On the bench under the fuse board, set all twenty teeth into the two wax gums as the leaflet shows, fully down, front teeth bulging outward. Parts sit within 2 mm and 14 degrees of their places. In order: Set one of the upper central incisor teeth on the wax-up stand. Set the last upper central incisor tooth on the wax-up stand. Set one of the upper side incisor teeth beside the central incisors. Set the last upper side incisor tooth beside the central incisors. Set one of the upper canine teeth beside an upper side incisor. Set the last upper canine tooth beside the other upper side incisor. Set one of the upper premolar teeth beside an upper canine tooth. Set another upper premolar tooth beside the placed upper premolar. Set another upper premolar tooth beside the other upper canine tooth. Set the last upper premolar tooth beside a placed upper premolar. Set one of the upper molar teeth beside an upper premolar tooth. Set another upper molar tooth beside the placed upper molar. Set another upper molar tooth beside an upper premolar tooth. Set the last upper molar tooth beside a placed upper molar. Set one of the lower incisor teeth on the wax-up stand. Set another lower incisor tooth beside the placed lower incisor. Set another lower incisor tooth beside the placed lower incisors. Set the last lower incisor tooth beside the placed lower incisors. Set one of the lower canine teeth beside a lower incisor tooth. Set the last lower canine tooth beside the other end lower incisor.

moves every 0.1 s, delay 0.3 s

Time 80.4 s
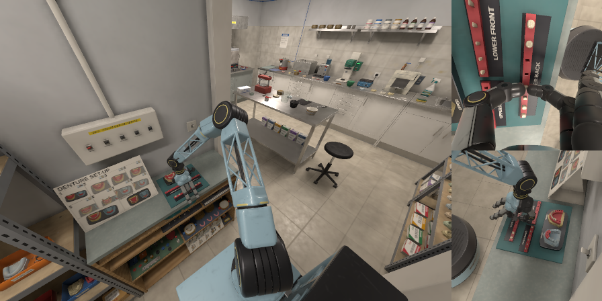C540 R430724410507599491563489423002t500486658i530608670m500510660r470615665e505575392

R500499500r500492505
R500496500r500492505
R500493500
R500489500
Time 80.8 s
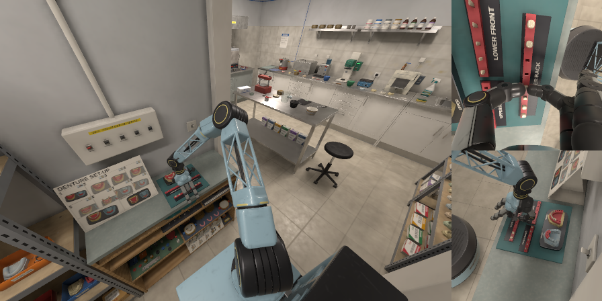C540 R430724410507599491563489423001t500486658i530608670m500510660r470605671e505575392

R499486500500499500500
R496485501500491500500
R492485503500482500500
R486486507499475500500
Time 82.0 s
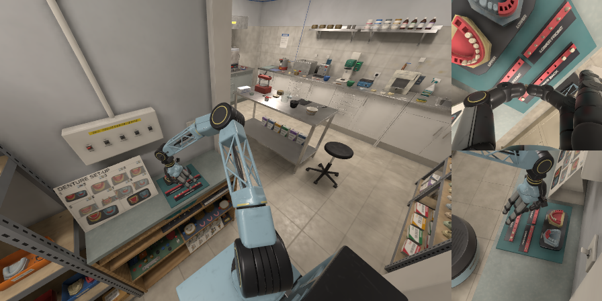C540 R416710417513599498599487489001t500486658i530608670m500510660r470598675e501579393

R477498512501468500500
R478499513500468500500
R479500514501469500500
R479502514501469500500
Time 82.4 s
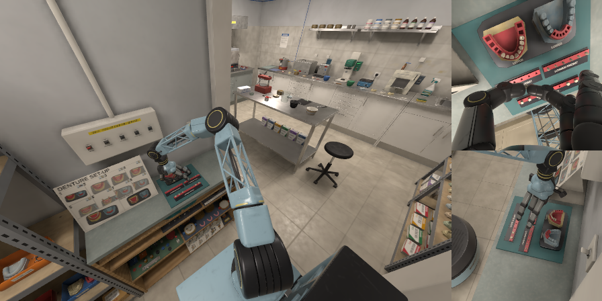C540 R407709423514599505592486536001t500486658i530608670m500510660r470598675e495585394

R480503514501469500500
R485504512501472500500
R489504510501476501500
R494503506501483501500
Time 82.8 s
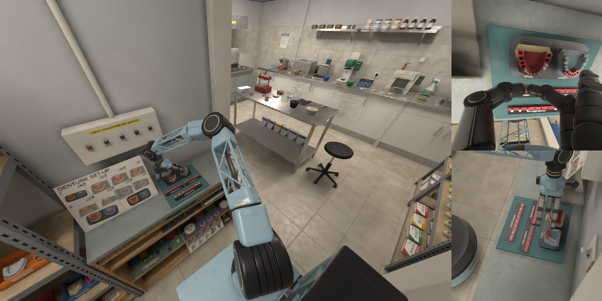C540 R397709429510599510566485574001t500486658i530608670m500510660r470598675e491592396

R497502503501490500500
hold
hold
hold
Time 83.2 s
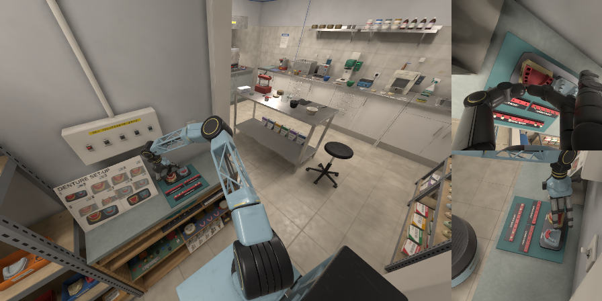C540 R393711433507599514539484591001t500486658i530608670m500510660r470598675e491595396

hold
hold
hold
hold
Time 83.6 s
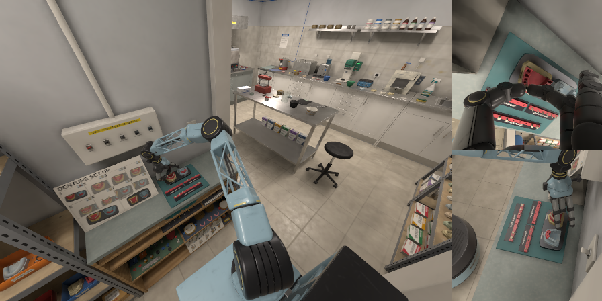C540 R393711433506599515538484591002t500486658i530608670m500511660r470598675e491595396

R501504501
R501508501
R501509501
R501506500
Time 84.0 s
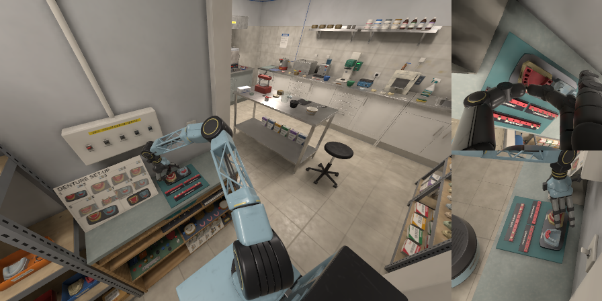C540 R393711433506599515538484591002t500486658i530608670m500511660r470598675e491595397

R500504499
R500504499
hold
hold
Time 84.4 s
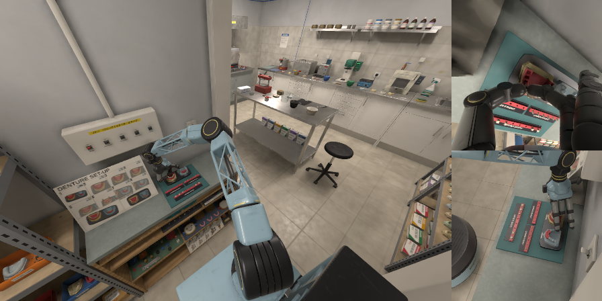C540 R393714433506599515538484591002t500486658i530608670m500511660r470598675e491596397

hold
hold
hold
R501500500
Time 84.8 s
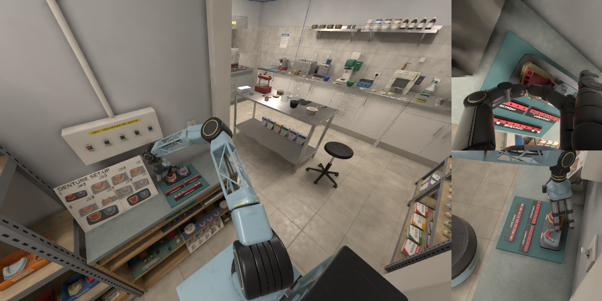C540 R393714433506599515538484591002t500486657i530608670m500511660r470598675e490597397

R501499501
R500497500
R500495500
hold
hold
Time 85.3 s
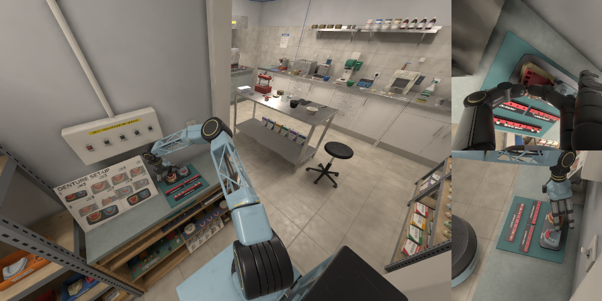C540 R393714433506599515538484591002t500486657i530608670m500511660r470598675e491596397

hold
hold
hold
R499500499
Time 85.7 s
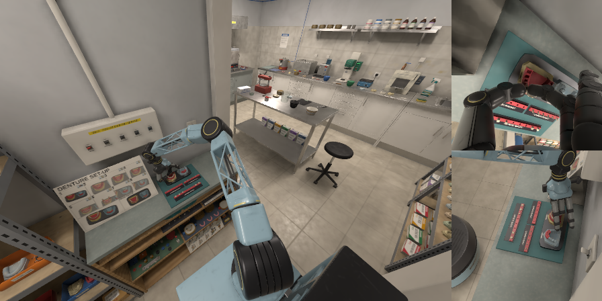C540 R393713433506599515538484591002t500486657i530608670m500511660r470598675e491596397

R498501498
R499502498
R500503499
R500504500
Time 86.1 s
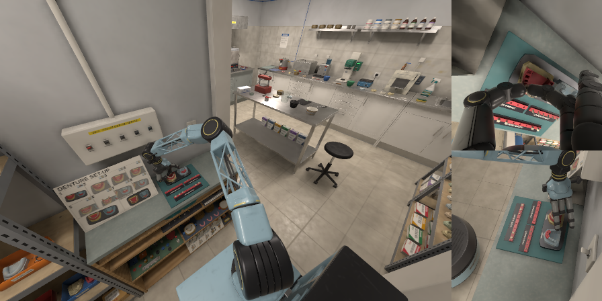C540 R393713433506599515538484591002t500486657i530608670m500511660r470598675e490596397

R500504500
R500502500
hold
hold
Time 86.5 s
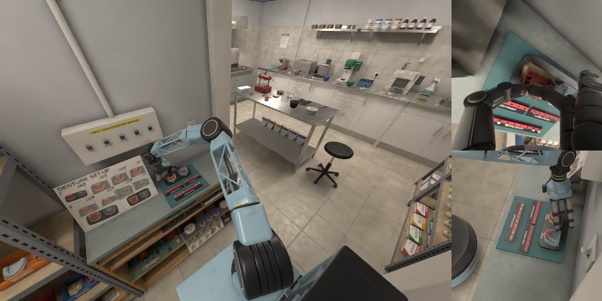C540 R393715433506599515538484591002t500486657i530608670m500511660r470598675e490597397

hold
hold
Rt500502499m500497499
R500500500500501500500t500501500m500499500
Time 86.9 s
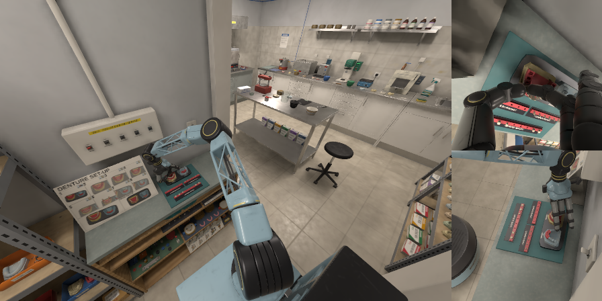C540 R393715433506599515538484591002t500486657i530608670m500511660r470598675e490597397

Rt500499500m500501500
R500500500500501500500
Rt500498500m500502500
Rt500498500m500502500
R500495500t500496500m500505500
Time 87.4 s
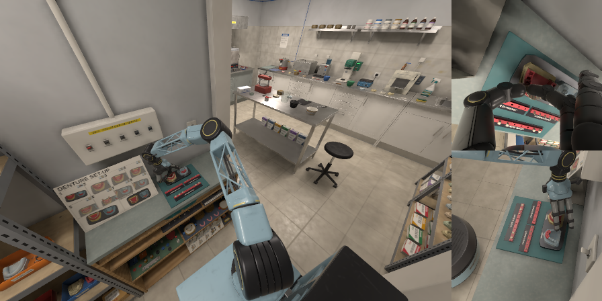C540 R393715433506599515539484591002t500486657i530608670m500512660r470598675e490597397

R501489499500501500500t500499500i500505496m500501500r500509495
R505490495500509501500i500509494r500515491
R510494491499518501500i500513490r500516490
R515497488499525500500i500512491r500514490
